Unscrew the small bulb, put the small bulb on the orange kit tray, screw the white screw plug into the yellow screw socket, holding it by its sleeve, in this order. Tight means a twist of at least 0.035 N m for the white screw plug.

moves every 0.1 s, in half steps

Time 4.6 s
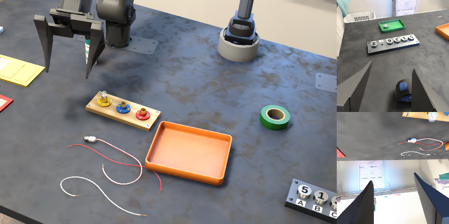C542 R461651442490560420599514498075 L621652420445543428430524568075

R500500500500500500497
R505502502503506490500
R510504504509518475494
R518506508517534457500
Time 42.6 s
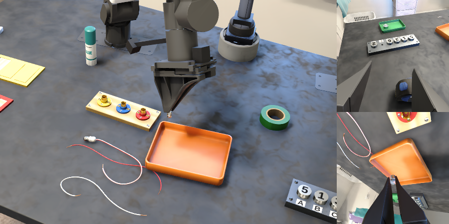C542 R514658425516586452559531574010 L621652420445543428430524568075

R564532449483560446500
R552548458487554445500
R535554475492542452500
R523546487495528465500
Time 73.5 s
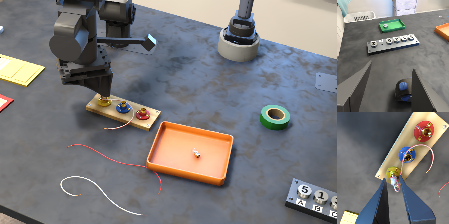C542 R479670455500600502550501413025 L621652420445543428430524568075

R495500498500370500500
R496500495500372500500
R493500494500374500500
R493500494500372500500
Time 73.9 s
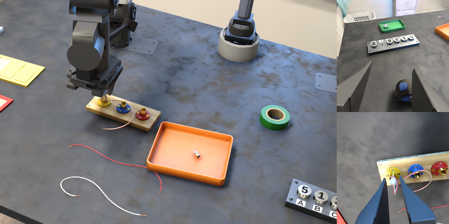C542 R478670454499600501599501484025 L621652420445543428430524568075

R496500495500374500500
R498500494500374500500
R499500496500372500500
R499500496500372500500
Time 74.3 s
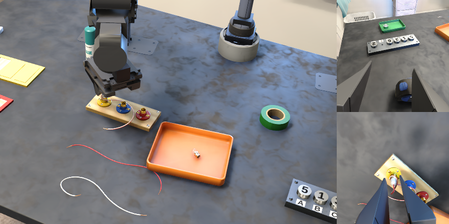C542 R478670453500600501575500566025 L621652420445543428430524568075

R500498494500374500500
R502498493500374500500
R504498494499372498500
R506500498499376498497
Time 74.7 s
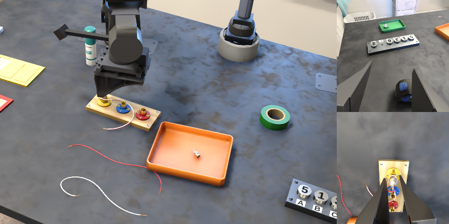C542 R478670452499600501498499600025 L621652420445543428430524568075

R506500498499398498500
R506500498499422498497
R504500499499454498500
R501500502500482500497
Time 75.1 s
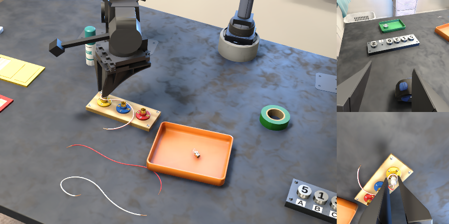C542 R479670452500600500448500585019 L621652420445543428430524568075

R501500502
R501500502500500500497
hold
R499500503499500498497
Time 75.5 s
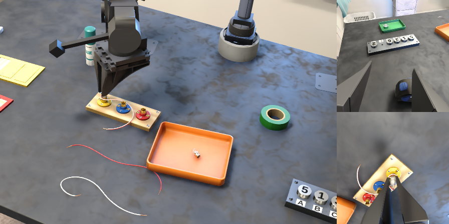C542 R479670452499600500445499583013 L621652420445543428430524568075

hold
R503500501500500500497
hold
hold
R500500500
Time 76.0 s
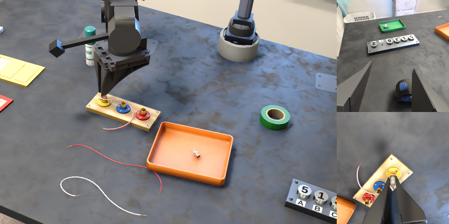C542 R478670452500600500445500583010 L621652420445543428430524568075

hold
hold
R501500502500524500500
R498500501500552500500
R496500501500586500500
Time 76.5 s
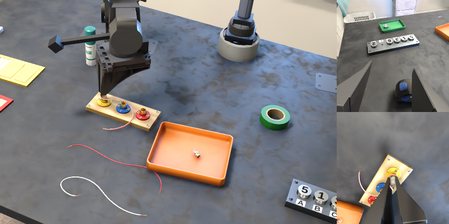C542 R478670452499600500465500594010 L621652420445543428430524568075

R495500504500610500500
R498500505500626500500
R500500504500628500500
R501500504500628500500
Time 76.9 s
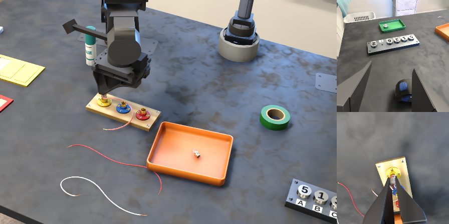C542 R477670453499600500547500589010 L621652420445543428430524568075

R501502504500628500500
R503502503500628500500
R503502503498626501500
R505502502498626501500
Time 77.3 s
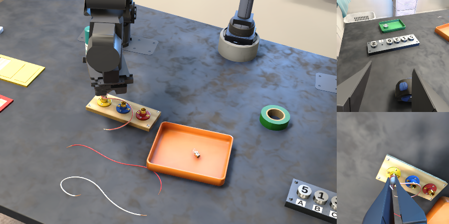C542 R478670454498600500598501521010 L621652420445543428430524568075

R505502502500626500500
R505502502500626500500
R504502500500628500500
R504504500500628500500
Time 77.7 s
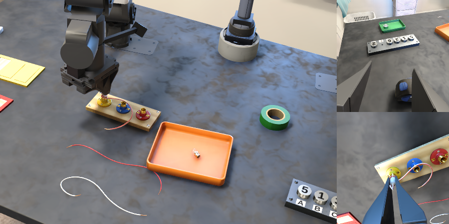C542 R479670454499600501579501439010 L621652420445543428430524568075

R504504500500628500500
R504504499501628502500
R504504499501628502500
R503504497498628501500
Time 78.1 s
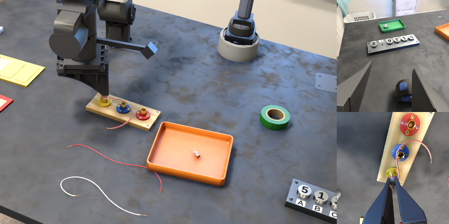C542 R480670454500600502503502400010 L621652420445543428430524568075

R503504497498622501500
R501504497501600502500
R497504499501574502500
R497502499500542500500
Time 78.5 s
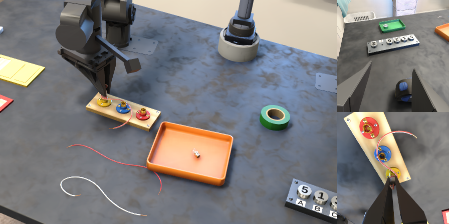C542 R480670453501600501444501417010 L621652420445543428430524568075

R498502501500522500515
hold
hold
hold
R497500499499500503500
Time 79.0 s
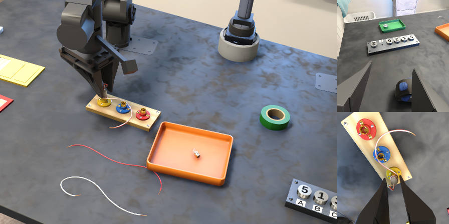C542 R480670454501600502441502419025 L621652420445543428430524568075

R497500499498480501500
R498500501498452501500
R498500501498418501500
R497500499500392500500
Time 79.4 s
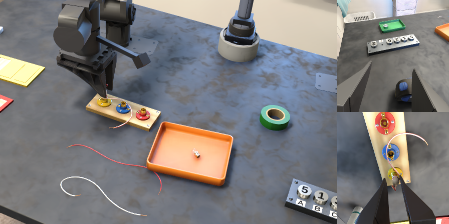C542 R480670454500600502478502402025 L621652420445543428430524568075

R495500498500378500500
R493500498499372498500
R491500499499374498500
R492500497498374501500
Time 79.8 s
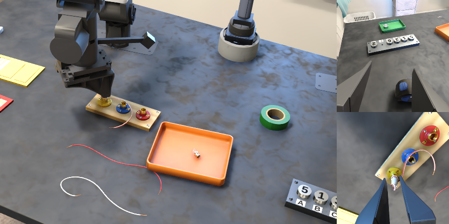C542 R479670455500600502560501420025 L621652420445543428430524568075

R494500496498372501500
R496500495500372500500
R495500493500374500500
R495500493500372500500
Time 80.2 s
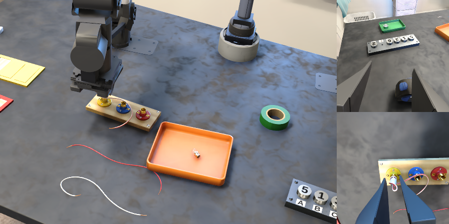C542 R478670454499600501600501496025 L621652420445543428430524568075

R496500495500374500500
R497502493500374500500
R498500494500374500500
R499498496500374500500
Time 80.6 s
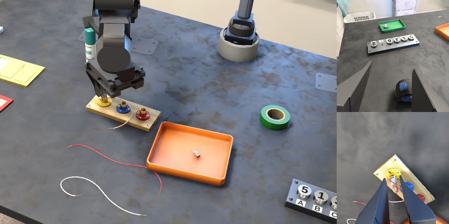C542 R478670453499600501575500566025 L621652420445543428430524568075

R500498496500374500500
R502500495500372500500
R502500495499372498500
R502500495499376498497
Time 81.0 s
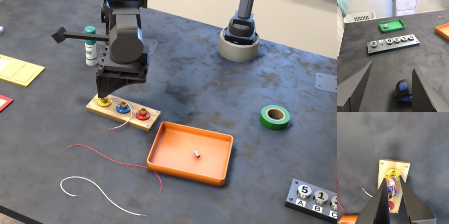C542 R478670452499600501489499599025 L621652420445543428430524568075

R505498496499396498500
R508500499499420498497
R504500500500456500500
R501500502500484500497
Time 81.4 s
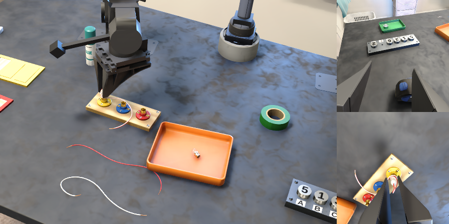C542 R479670452499600500445499583016 L621652420445543428430524568075

hold
R501500502500500500497
hold
R499500503499500498497
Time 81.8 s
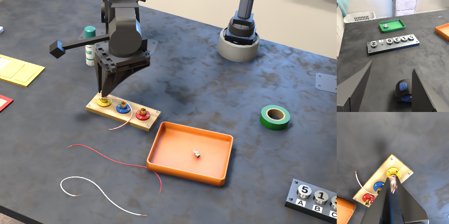C542 R479670452499600500445499583010 L621652420445543428430524568075

hold
R500500500500500500497
hold
R500500500
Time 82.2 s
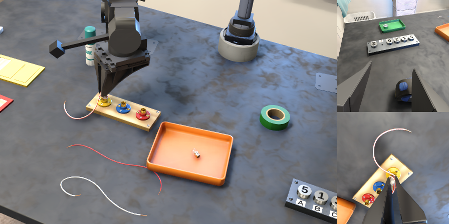C542 R479670452499600500444499583010 L621652420445543428430524568075

hold
hold
hold
hold
R500500500500524500500
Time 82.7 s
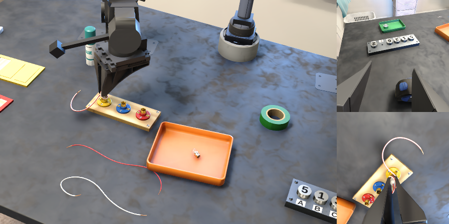C542 R479670452499600500445500584010 L621652420445543428430524568075

R498500501500554500500
R496500501500588500500
R495500504500610500500
R495500504500626500500
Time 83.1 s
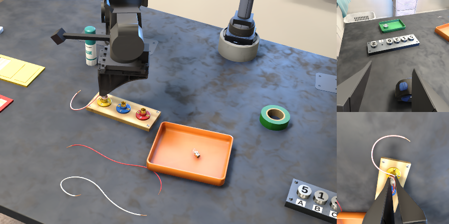C542 R478670452500600500504500600010 L621652420445543428430524568075

R500500504498628501500
R500500504498628501500
R502500506500626500500
R502500506500630500500
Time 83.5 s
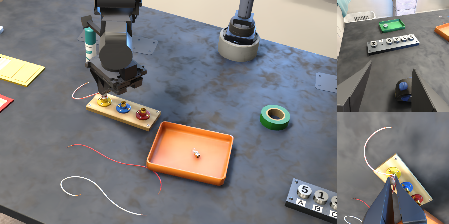C542 R477670453499600500580501561010 L621652420445543428430524568075

R503502503500628500500
R505502502500628500500
R505502502500628500500
R504502500500628500500
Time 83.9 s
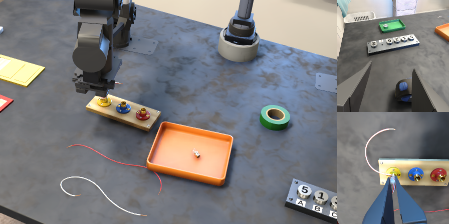C542 R478670454499600501597501478010 L621652420445543428430524568075

R505502502500626500500
R504502500500628500500
R504502500500628500500
R504502499501630502500
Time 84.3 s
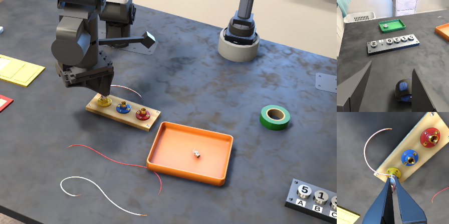C542 R479670454500600502545502411010 L621652420445543428430524568075

R504502499499626503500
R503502497498626501500
R503502497498624501500
R501502497500602500500
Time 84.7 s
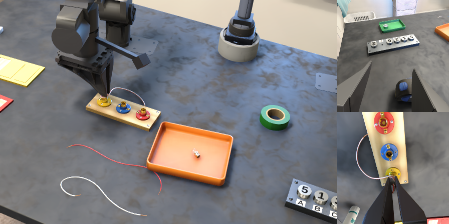C542 R480670454500600501472501404010 L621652420445543428430524568075

R499502498500578500500
R497502499501544502500
hold
hold
hold
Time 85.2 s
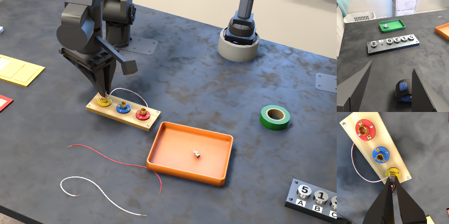C542 R480670453501600502441502419010 L621652420445543428430524568075

R498500501500504500515
hold
hold
hold
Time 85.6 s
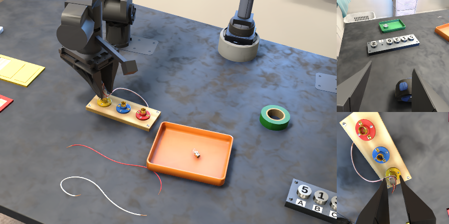C542 R480670453501600501441502419025 L621652420445543428430524568075

R498502501499490503500
R499502503501468502500
R499500503500434500500
R498500501499402498500
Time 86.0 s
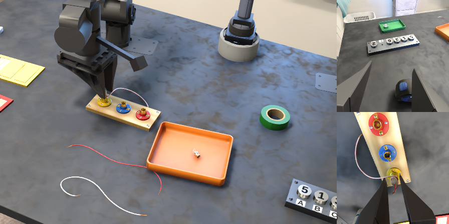C542 R480670454500600502469502405025 L621652420445543428430524568075

R494500502500382500500
R494500500500376500500
R493498498500372500500
R493500498500370500500
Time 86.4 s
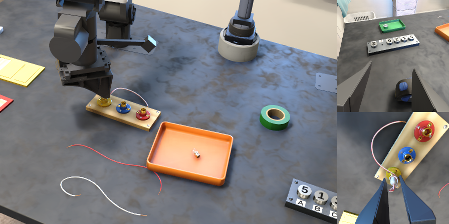C542 R479670454499600501551501414025 L621652420445543428430524568075

R495500498500370500500
R493500498500370500500
R494500496500372500500
R495500498502370499500
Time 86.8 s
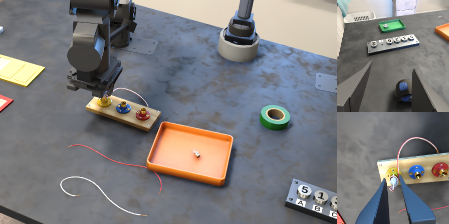C542 R478670454499600501599501486025 L621652420445543428430524568075

R497500497502372499500
R496500495500372500500
R498500494500372500500
R499500496500372500500
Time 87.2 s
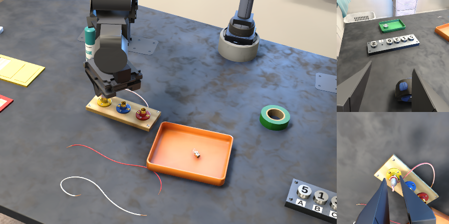C542 R478671453499600501574500567025 L621652420445543428430524568075

R500498496500370500500
R502498495500372500500
R504500494499384498497
R505500496499408498500
